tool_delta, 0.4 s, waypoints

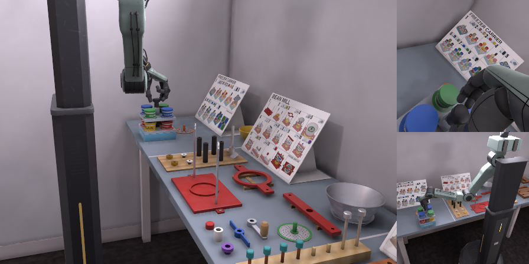R -204 400 1889, 0 100 -1, 83 0 56, 43, tips 20 25 149, 31 87 150, 8 87 150, -13 48 79. Base. Camera 600, 1 29 96, 100 -2 0

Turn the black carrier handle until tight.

R499501501500500434499t500500500i500501500m500501500r500500501
